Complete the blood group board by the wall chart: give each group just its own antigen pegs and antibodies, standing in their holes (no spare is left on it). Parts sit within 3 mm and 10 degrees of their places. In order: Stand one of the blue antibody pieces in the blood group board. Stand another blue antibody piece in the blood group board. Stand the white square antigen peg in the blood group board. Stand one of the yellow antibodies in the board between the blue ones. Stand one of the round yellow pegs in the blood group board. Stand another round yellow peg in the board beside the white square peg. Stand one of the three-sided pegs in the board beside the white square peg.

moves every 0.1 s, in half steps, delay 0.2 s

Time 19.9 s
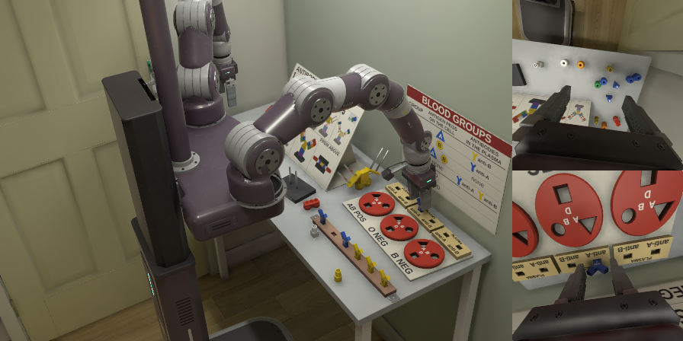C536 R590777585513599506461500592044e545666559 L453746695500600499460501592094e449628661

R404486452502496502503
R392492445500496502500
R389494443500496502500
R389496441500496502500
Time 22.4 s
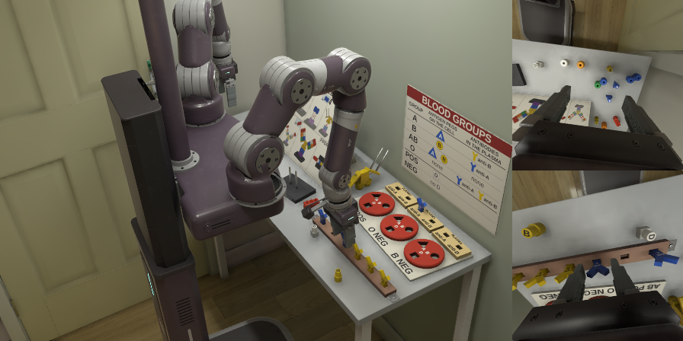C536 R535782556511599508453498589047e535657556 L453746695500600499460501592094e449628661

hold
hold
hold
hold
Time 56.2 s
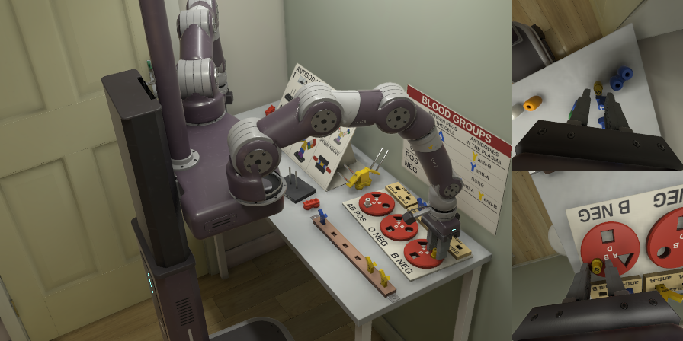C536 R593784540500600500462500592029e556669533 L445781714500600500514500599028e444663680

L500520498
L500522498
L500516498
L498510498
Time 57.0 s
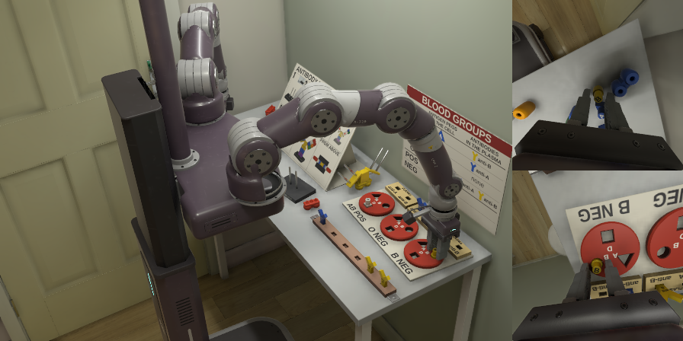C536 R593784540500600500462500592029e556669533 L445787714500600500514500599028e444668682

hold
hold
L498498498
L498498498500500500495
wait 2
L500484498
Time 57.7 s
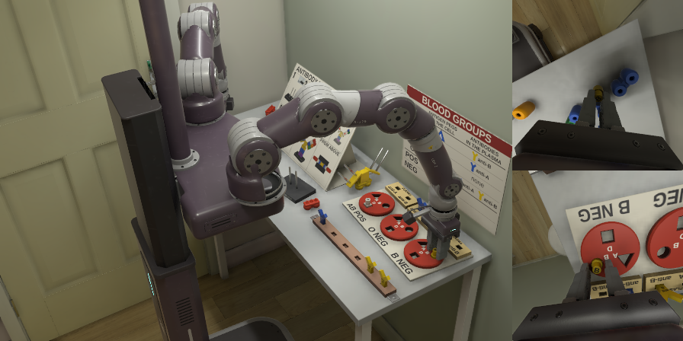C536 R593784540500600500462500592029e556669533 L445787714500600500514500599013e444668682

L502466494
L515452479
L532444459
L553446434
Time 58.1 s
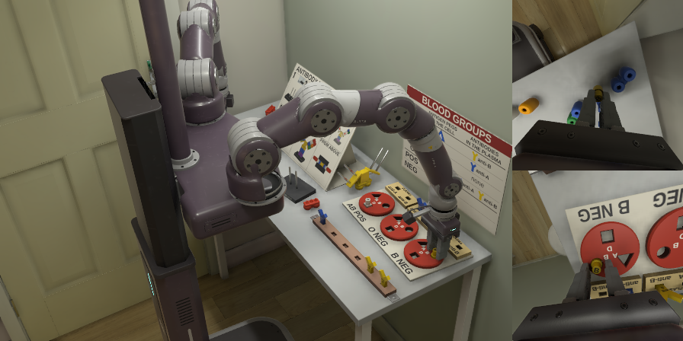C536 R593784540500600500462500592029e556669533 L448780712500600501514499599013e445662680

L572452415
L581462404
L583468402
L583470400
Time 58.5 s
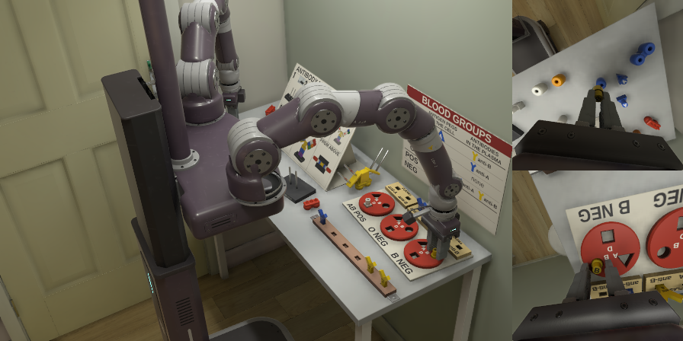C536 R593784540500600500462500592029e556669533 L461771696499600502514499599013e456648672

L583472400
L583472400496500498500
L583472400
L585472400
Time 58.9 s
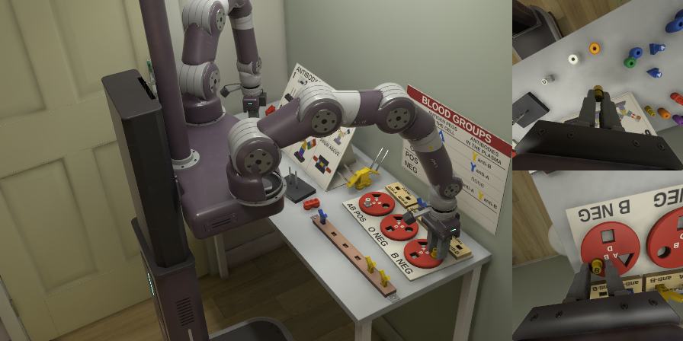C536 R593784540500600500462500592029e556669533 L481764673499600501514499599013e471640660

L585472400
L585472400498500498500
L585472400
L585472402
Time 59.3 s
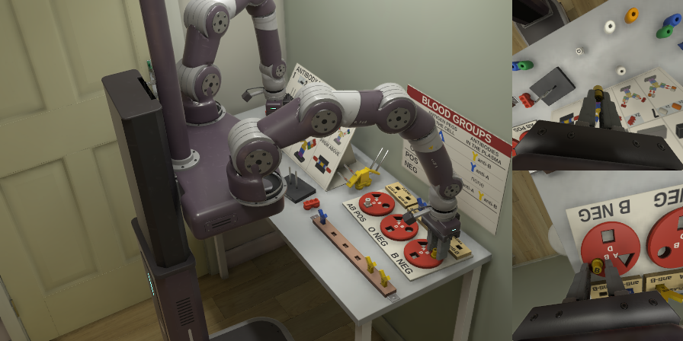C536 R593785540500600500462500592029e556669533 L498759655499600501514499599013e484634643

L587472402
L589472404
L590472406
L592472410496500498500
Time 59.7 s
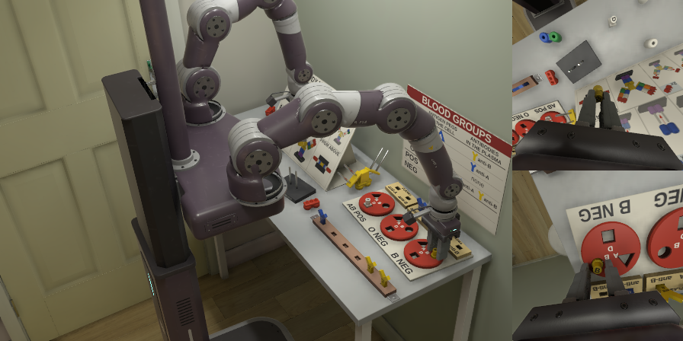C536 R593785540500600500462500592029e556669533 L516753635499600502514498599013e492630625

L594472410
L596474414
L598474416
L600476421
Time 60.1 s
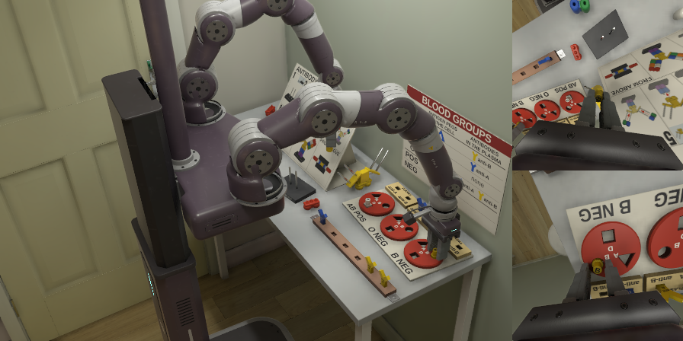C536 R593785539500600500462500592029e556669533 L540747614499600501514499599013e499631613

L602482425
L597502428
L589528436
L566562451
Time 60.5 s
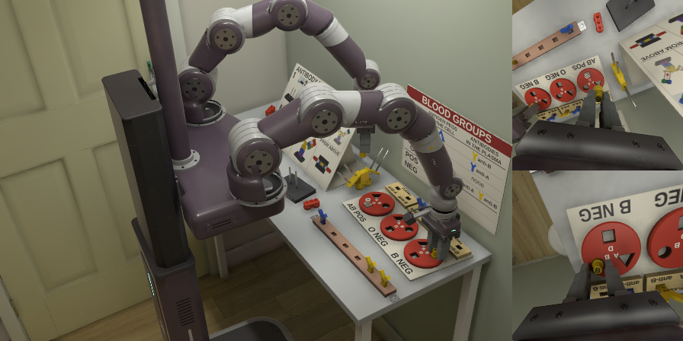C536 R593785539500600500462500592029e556669533 L559745600499600501514499599013e508640603

L542590468
L521608487
L506614496
L500598500
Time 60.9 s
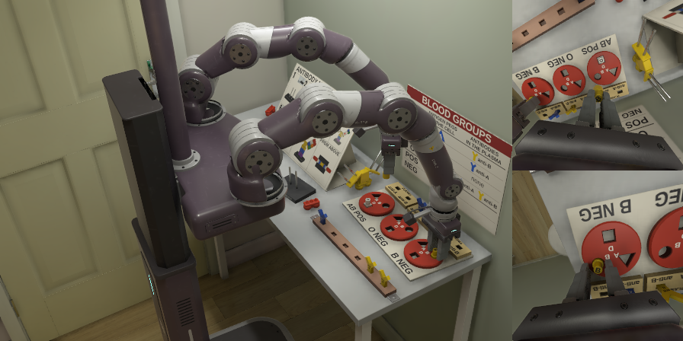C536 R593785539500600500462500592029e556669533 L569762593499600500514500599013e517659599

L498576502
L498546502
L498524502
hold
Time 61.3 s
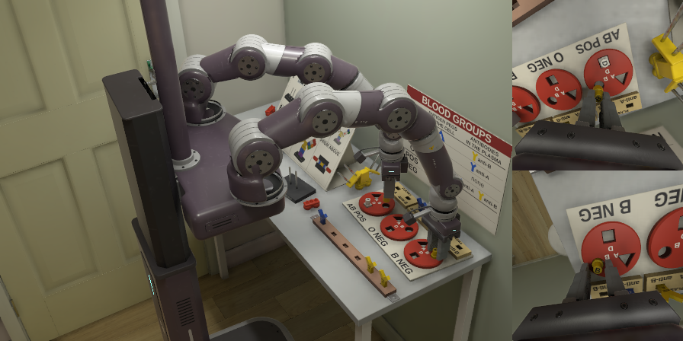C536 R593785539500600500462500592029e556669533 L570780593500600500514500599013e520673599

L496502500
L498500500
hold
hold
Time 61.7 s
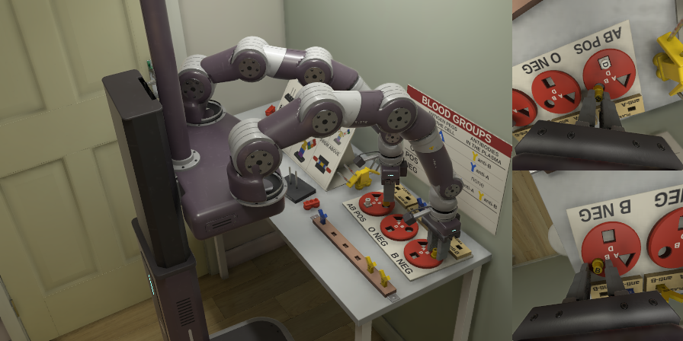C536 R593785539500600500462500592029e556669533 L570781593500600500514500599013e520674599

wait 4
L496498504
hold
hold
hold
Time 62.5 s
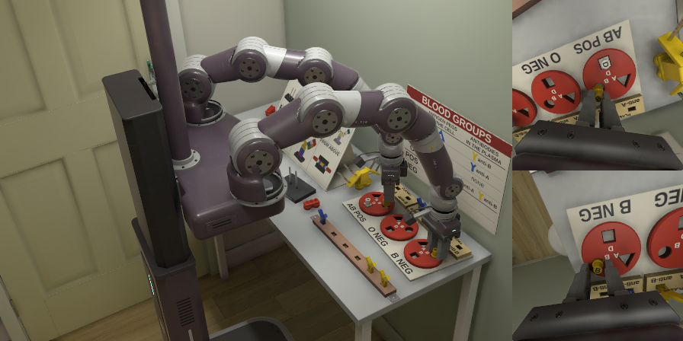C536 R593785539500600500462500592029e556669533 L569781593500600500514500599013e520674599

L496500502
L494502504
L494504504
L496504502
L498506502
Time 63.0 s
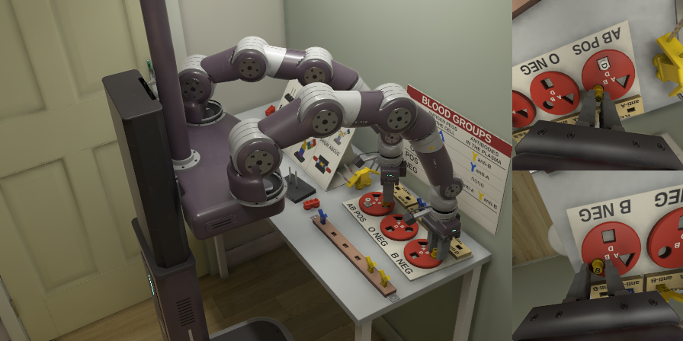C536 R593785539500600500462500592029e556669533 L569782594500600500514500599013e520675599

L498508500
L498510500
L494514502
L494512502
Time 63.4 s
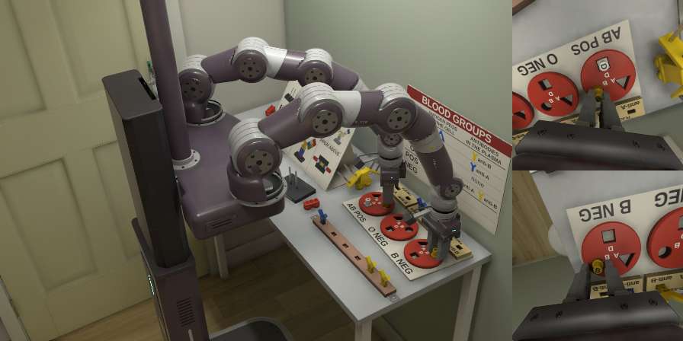C536 R593785539500600500462500592029e556669533 L569783593500600500514500599013e520676599

L496508502
hold
hold
hold
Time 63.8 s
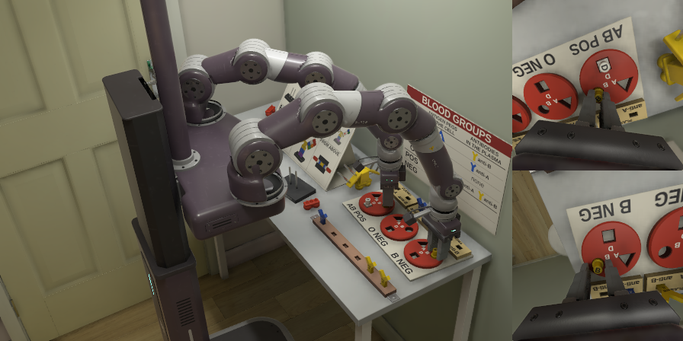C536 R593785539500600500462500592029e556669533 L569785594500600500514500599013e520678599

L496500502500500500515
hold
hold
hold
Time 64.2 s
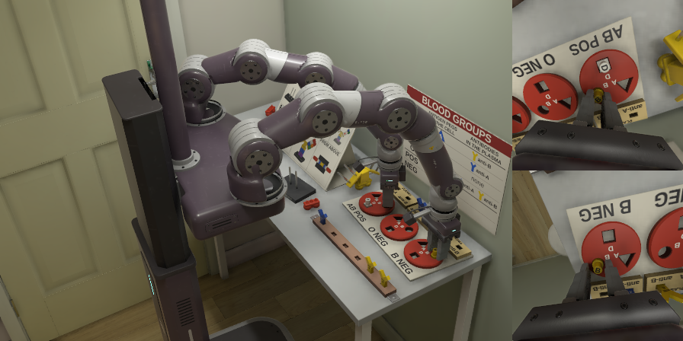C536 R593785539500600500462500592029e556669533 L569786594500600500514500599028e520678599

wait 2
L496484500
L496464500
L496434500
L496408502
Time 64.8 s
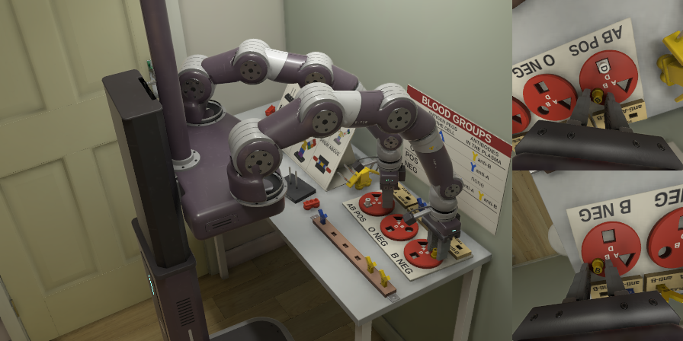C536 R593785539500600500462500592029e556669533 L569783594500600500514500599028e520675599

L494386504
L488380507
L465396520500498502500
L442420537500494502500
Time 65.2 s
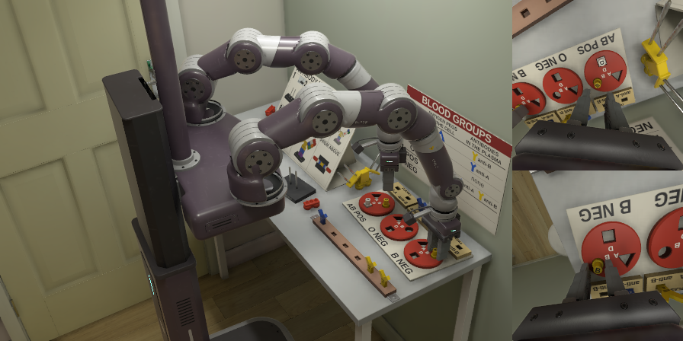C536 R593785539500600500462500592029e556669533 L568763594501600500514500599028e516655600

L419452552500492502500
L401482563500492502500
L393504571500490502500
L392516575500488502500
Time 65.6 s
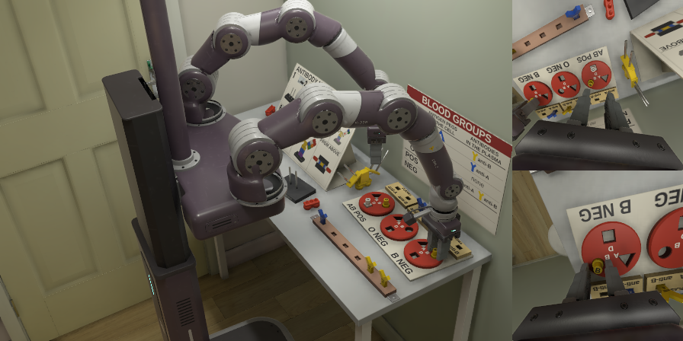C536 R593785539500600500462500592029e556669533 L552749604501600500509500600028e506638606

L396524579500488502500
L402526586502490502500
L410526592502488502500
L413526596502488500500
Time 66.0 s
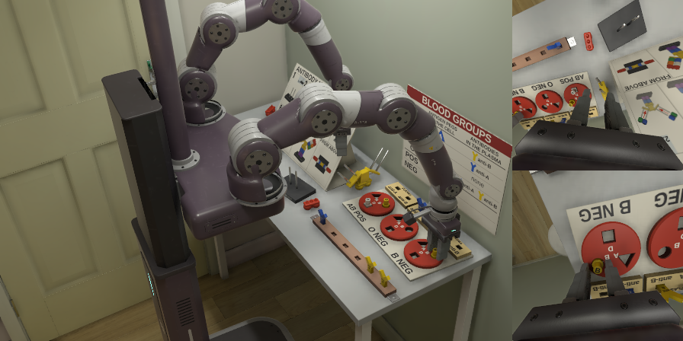C536 R593785539500600500462500592029e556669533 L530753621500600500501500600028e498633616

L417526600502488500500
L423526603502488502500
L427526607502488502500
L429526609502488500500
